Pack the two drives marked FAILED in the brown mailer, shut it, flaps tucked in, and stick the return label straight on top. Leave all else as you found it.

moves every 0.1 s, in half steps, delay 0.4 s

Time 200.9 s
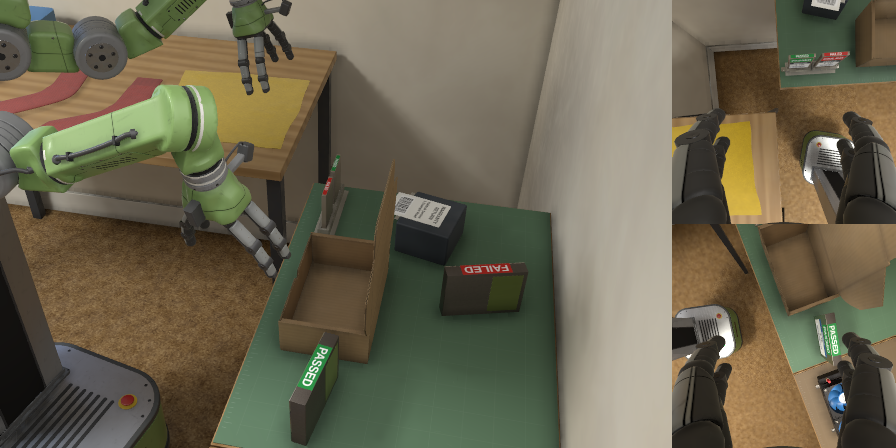C539 R467677460516597520586496449127t518426647i518574647m482574647r482426647e386641465 L470677600528596493472501404126t518574647i518426647m482426647r482574647e390655579

Rt500499499i500502499m500502499r500498499
Rt500492496i500508496m500508496r500492496
Rt500482489i500518490m500518490r500482490
Rt500476484i500524485m500524485r500476485
Rt500479484i500521485m500521485r500479485
Rt500489490
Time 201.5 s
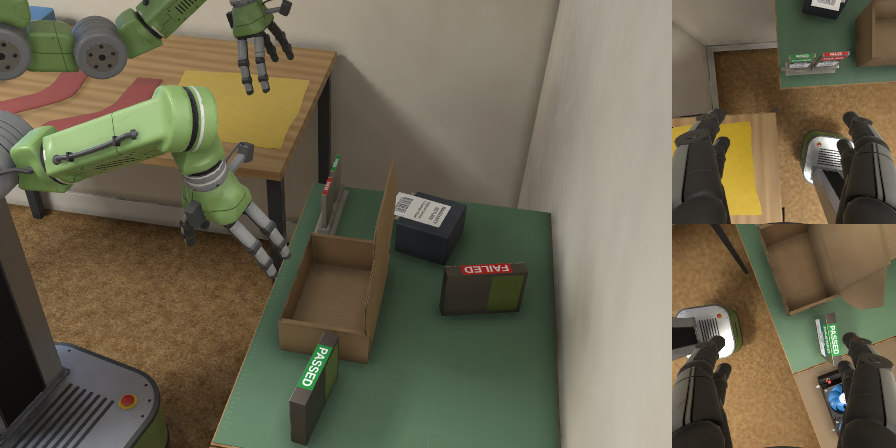C539 R467677460516597520586496449127t518424645i518576646m482576646r482424646e386641465 L470677600528596493472501404126t518574647i518426647m482426647r482574647e390655579

Rt500497496
hold
Ri500503498m500503498r500497498
R499496496497498497500t500505504i500494503m500494503r500506503 L497498497502500499500t500495500i500505500m500505500r500495500
R504492488488494490500i500494504m500494504r500506504 L498500488506502498500t500489500i500511500m500511500r500489500
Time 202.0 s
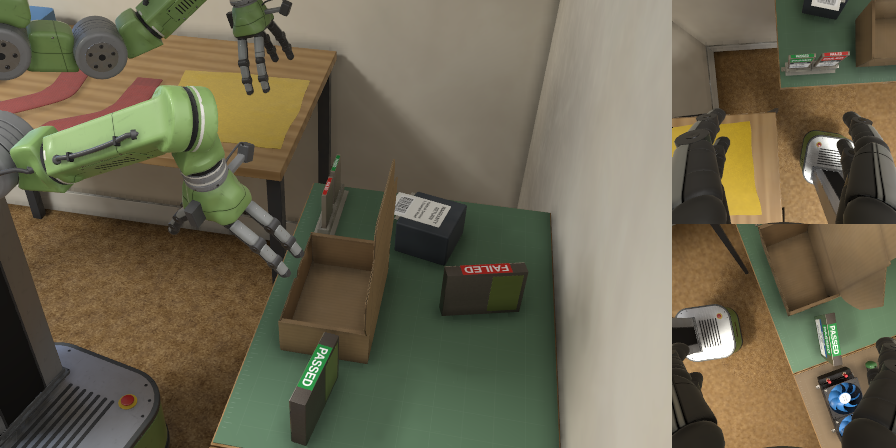C539 R467677460516597520586496449127t518399627i518600630m482600630r482400630e386641465 L470677600528596493472501404126t518574647i518426647m482426647r482574647e390655579

R515486476474486480500 L501502474511506496500t500488500i500512500m500512500r500488500
R524476460454478468500i500499501m500499501r500501501 L505504460519512493500t500490500i500511500m500511500r500489500
R528466449440470462500t500504503i500494504m500494504r500506504 L507506449523516492500t500493500i500511500m500511500r500489500
R529458445429468462500t500502502i500499500m500499500r500501500 L507506444524518491500t500495500i500511500m500511500r500489500
R525450446424468466500t500503502i500496502m500497502r500504502 L505504443526518490500t500495500i500511500m500511500r500489500
R520444450421468471500t500510506i500488506m500488506r500512506 L503504444526520490500t500494500i500511500m500511500r500489500
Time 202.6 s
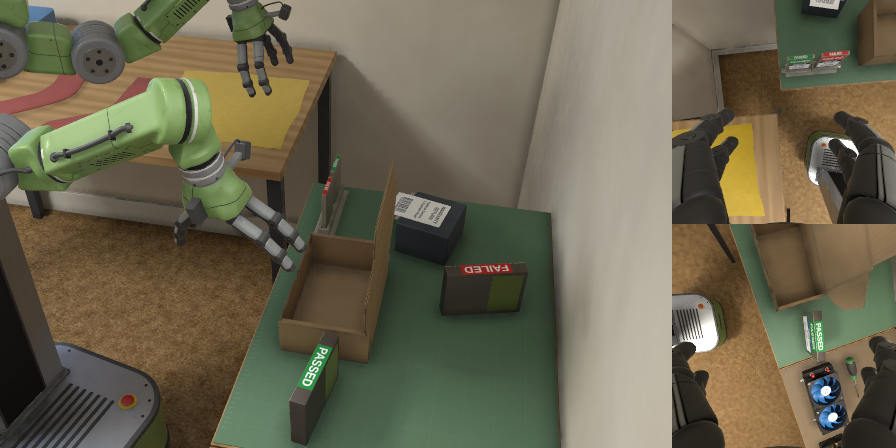C539 R471674455529596504588475461127t518404631i518595634m482595634r482405634e384644467 L471678595530595499468510406106t518561647i518439647m482439647r482561647e389658577

R515438454417470477500t500501501i500501499m500501499r500499499 L501502444524524491500t500493500i500511500m500511500r500489500
R511434460414472480500 L500498447524526491500t500492500i500511500m500511500r500489500
R506434468414474484500 L499498449523526492500t500491500i500512500m500512500r500488500
R500434477411476490500 L497498450523528492500t500491500i500505500m500505500r500495500
R496434482411478494500e457532511 L497496450523530492500t500491500i500505500m500505500r500495500
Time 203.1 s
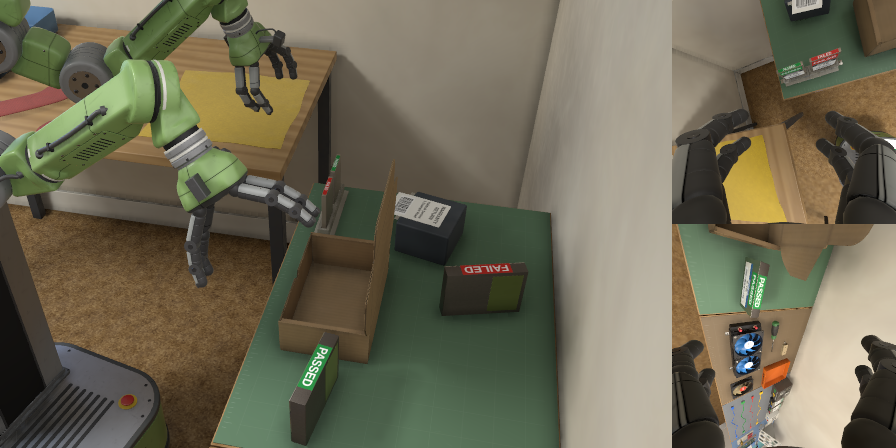C539 R479660440559569459580442518127t518412637i518586638m482586638r482414638e375655474 L473679581539591515453534418080t518552647i518455647m482455647r482545647e385666570

R492434490410480498500 L497494450521530493500t500490500
R491438499409482501500 L495492451521532493500t500495499i500510498m500510498r500490498
R488442507409484501500 L493492451519534493500t500499500i500501500m500501500r500499500
R486448514408486504500 L494492453519534493500t500498500
R482452521408488505500 L494490453519534493500
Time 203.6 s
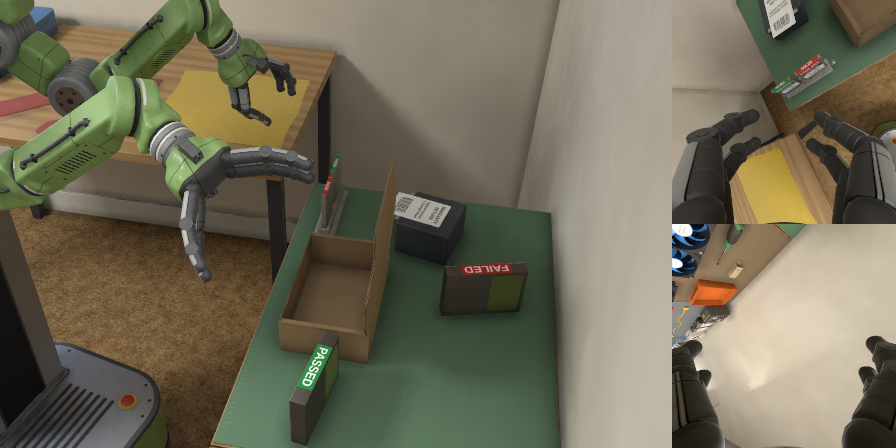C539 R480641433575520438566475571127t518408634i518592634m482593634r482408634e364664477 L474678568551583522438553442056t518538647i518466647m482466647r482534647e381672567

R482460528407490508500 L494488453519536495500
R479466531409490507500 L493488456518536496500
R477474536409492507500 L493486456518536496500
R476482540409492507500 L493486458518538496500
R476492545410492509500 L493484458518538498500
